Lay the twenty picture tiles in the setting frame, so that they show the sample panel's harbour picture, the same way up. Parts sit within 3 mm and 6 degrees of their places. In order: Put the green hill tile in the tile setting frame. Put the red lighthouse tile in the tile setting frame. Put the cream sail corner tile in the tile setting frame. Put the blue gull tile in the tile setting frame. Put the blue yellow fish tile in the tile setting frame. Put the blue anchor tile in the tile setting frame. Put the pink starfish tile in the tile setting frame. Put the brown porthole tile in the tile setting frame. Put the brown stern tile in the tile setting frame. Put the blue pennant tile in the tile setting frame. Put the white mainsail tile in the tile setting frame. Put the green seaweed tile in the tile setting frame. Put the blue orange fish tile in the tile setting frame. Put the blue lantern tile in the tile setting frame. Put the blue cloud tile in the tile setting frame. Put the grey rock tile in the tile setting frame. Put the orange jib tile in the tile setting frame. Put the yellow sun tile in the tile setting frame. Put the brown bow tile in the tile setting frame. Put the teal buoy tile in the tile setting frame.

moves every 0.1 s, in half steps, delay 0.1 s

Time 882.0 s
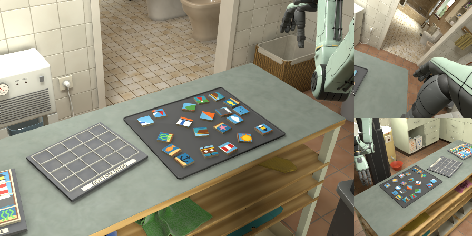C534 R611651605500600500478500597115t519487648i527625649m505626650r484626645e614644507

hold
Rm500498500
Ri497500500m500477498r500488501
Ri495500500m501448482r500451492
Ri493500499m502435455r502429465
Rm502451449r503438437
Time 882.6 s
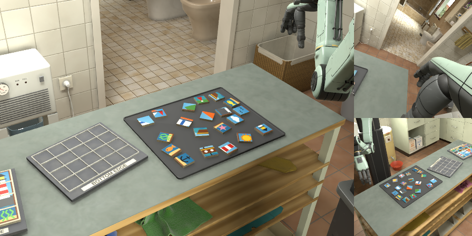C534 R611651605500600500478500597100t519487648i524625649m506588641r483595644e614644507

Rm502478462r503470443
Rm501495484
Rm501498492r500500491
Rm500499494r500500498
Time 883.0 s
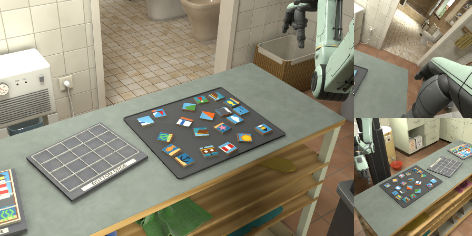C534 R611651605500600500478500597081t520487647i520621650m508553595r486549581e614644507

B500500502
Rm500500498 B501500508
B502500517
B502500526
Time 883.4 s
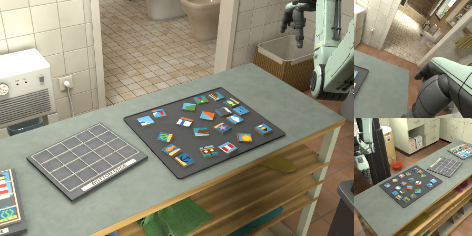C534 R608651605500600500476500597080t520487647i520621650m508552589r486549580e613644507

R496500501 B502500533
B503500540
B504500546
R499500499 B505500552
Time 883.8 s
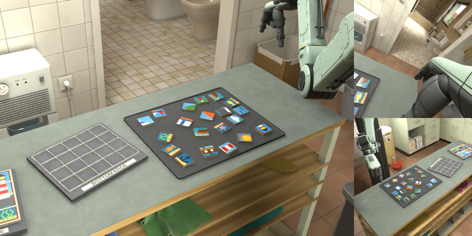C534 R588651605500600500466500594080t520487647i520621650m508552589r486549580e605644508

B505500557
B505500560
B506500563
R499500499 B506500565
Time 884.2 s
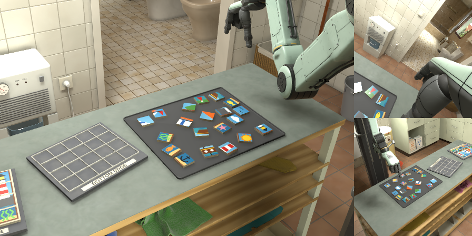C534 R555651600500600500449500586080t520487647i520621650m508552589r486549580e590644508

B506500565
B506500565
B506500564
B505500561
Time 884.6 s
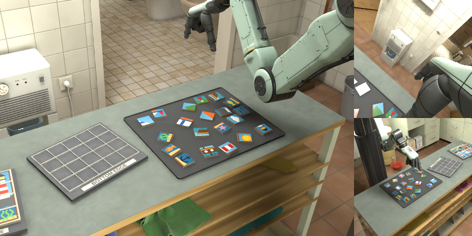C534 R520651587500600500433500574080t520487647i520621650m508552589r486549580e573644505

B505500557
B505500552
R501498501 B504500546
B503500541
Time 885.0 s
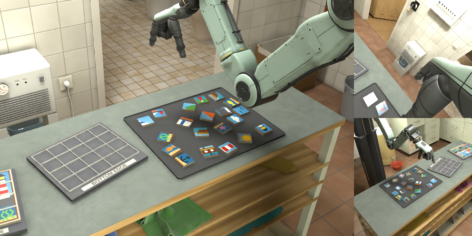C534 R494651572500600500421500562080t520487647i520621650m508552589r486549580e559644499

B503500534
R503500500 B503500526
B502500518
R503500503 B501500510
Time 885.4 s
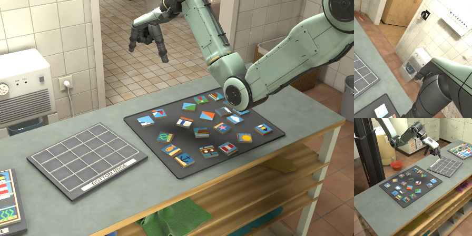C534 R480651561500600500416500554080t520487647i520621650m508552589r486549580e551644494

hold
hold
hold
hold
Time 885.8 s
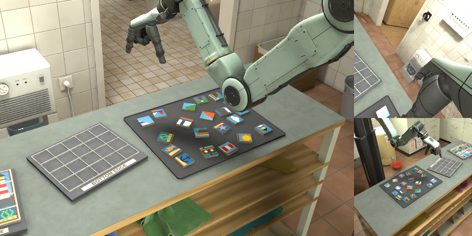C534 R479651560500600500415500553080t520487647i520621650m508552589r486549580e550644493

hold
R507510505500498500500t500503501i500498500
R517524509499494501500t500506501i500494500
R528540518497490503500t500509501i500492500
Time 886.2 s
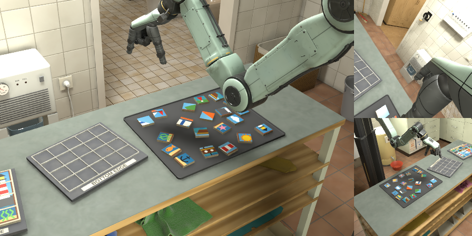C534 R480653561500600500415500552077t520488648i520618651m508552589r486549580e551644493

R536552524497488503500t500511500i500493499
R544564527496488501500t500511500i500493499
R548574532496488501500t500511500i500492500
R551576532497488503500t500511500i500490496
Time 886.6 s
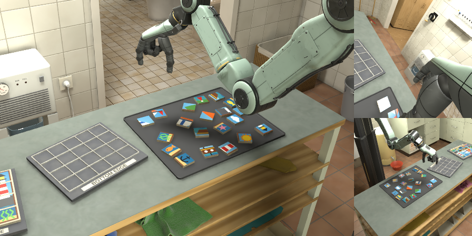C534 R488665566499600497410500544059t520501649i520608650m508552589r486549580e557647494

R552576533497488503500t500510497i500489491
R552574533499488501500t500511490i501489485
R550574533497488500500t501511484
R550576533496488501500t502509483i501497492
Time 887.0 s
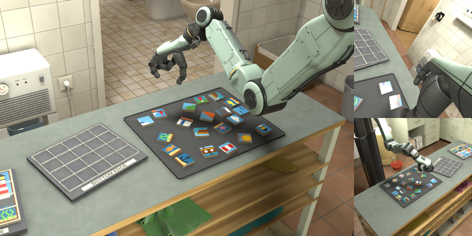C534 R500682573498600494406500535037t520516643i521593638m508552589r486549580e565648495

R551576535497488503500t501504490i501498494
R551576532499490501500t501502495
R550574530497490500500
R546566529497488500500t501500499
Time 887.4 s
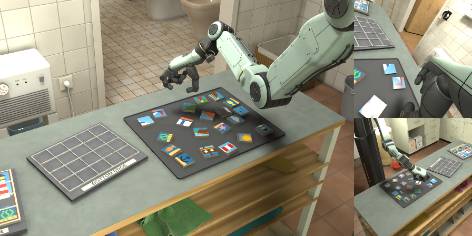C534 R511700580497600491404500526029t522522630i522590630m508552589r486549580e570646500

R540556526497488500500
R529542520499490501500t500500499
R518526513500494500500
R510512505t499500500
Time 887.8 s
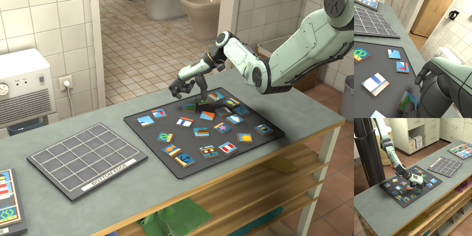C534 R519711585497599488402500518029t522523629i522590630m508552589r486549580e572640509

hold
R500500497500500500500
hold
R499504501
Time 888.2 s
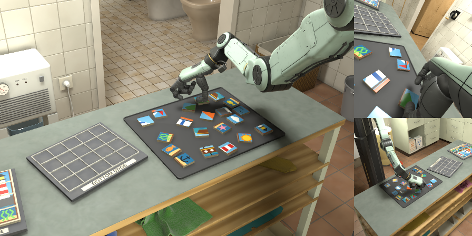C534 R519712585498599488402500517029t522523629i522590630m508552589r486549580e572639510

R500518506500498500500
R500530506
R501528504
R501522501
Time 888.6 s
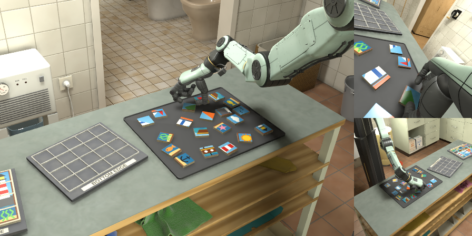C534 R519716586498599488401500516029t522523629i522590630m508552589r486549580e572637513

R500518500
R500514500
R500508500
hold
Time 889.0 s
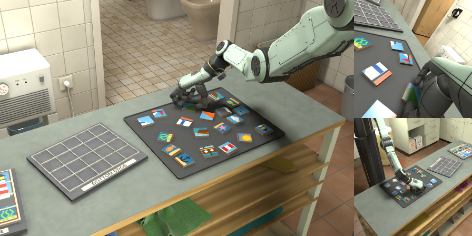C534 R519720586498599488401500517029t522523629i522590630m508552589r486549580e571635515

hold
hold
R500500497t500501500i500498500
Rt500505500i500495500
hold
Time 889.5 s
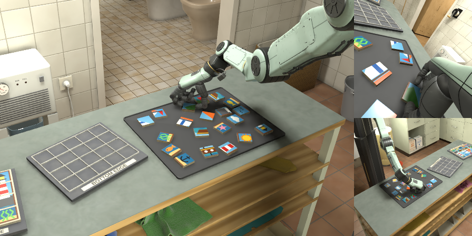C534 R519720586498599488401500517029t522523629i522590630m508552589r486549580e571635515

Rt501503500i501495500
Rt500500499i500499500
R499498499t501503499i501496499m500500498r500500498
R500488497t500507498i501493498m500500496r500500496
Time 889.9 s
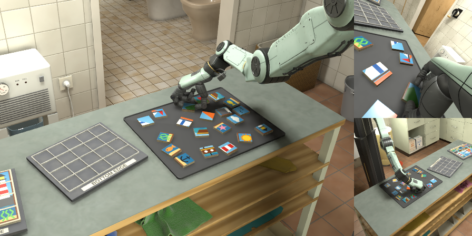C534 R519720586498599488401500517025t522525629i522586631m508552589r486549580e571635515

R499474499t501508498i501492497
R489466491500502500500t500509498i501491497m500500496r500500496
R475466479500506500500m500500496r500500497
R459472464500510500500m500500496r500500497
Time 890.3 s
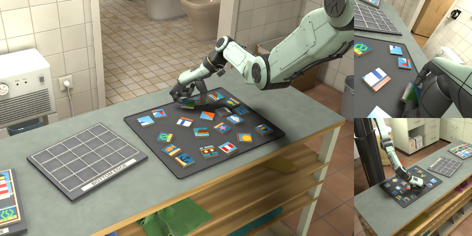C534 R518715585498599488402500518025t522525629i522586631m508552585r486549575e571638511

R444478454500510500500m500500496r500501497
R430486442500512500500
R422492436499512501500m500500496r500501497
R419498433499512501500
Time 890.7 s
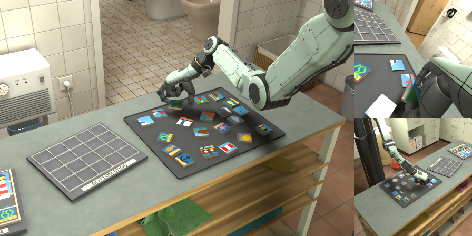C534 R504710574497599489404500527025t522525629i522586631m508552580r486550572e569647499

R419498436500512500500m500501497r500501497
R421500434500512500500
R419500433499512501500
R421500434499512501500m500501499r500501498
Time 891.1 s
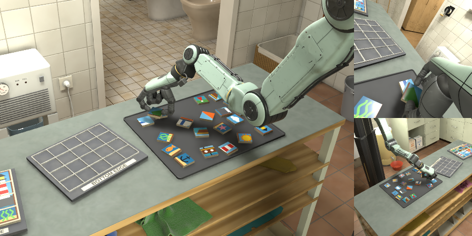C534 R486710559496599489407500535025t522525629i522586631m508553577r486551569e564652487

R421500434500512500500
R421500434501512501500
R419500433501512501500
R421498434500512500500
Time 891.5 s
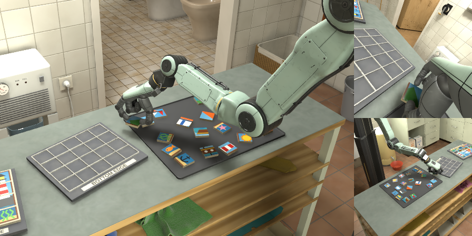C534 R468710545495599489410500544025t522525629i522586631m508554576r486551567e559654479

R421498434500514500500
R421500434500514503500
R419500433500512503500
R421500434500512500500
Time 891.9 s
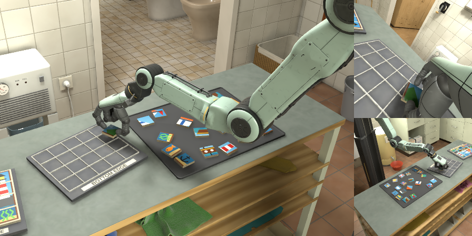C534 R450710530494599490415500553025t522525629i522586631m508554576r486551567e552654473

R421498434500512500500
R421498434501512501500
R421500434501512501500
R421502434500512500500
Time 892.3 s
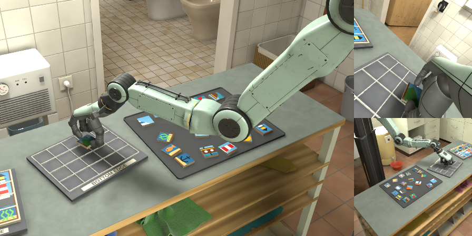C534 R432710515493599491421500561025t522525629i522586631m508554576r486551567e542650469

R421504434500512500500
R429508440499512501500
R440510449500512503500
R455512463501510501500
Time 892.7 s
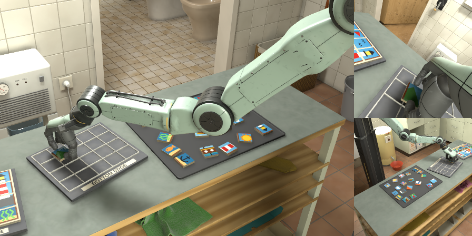C534 R415712502492599491427501568025t522525629i522586631m508554576r486551567e528642465

R470512476500508500500
R486506488
hold
hold
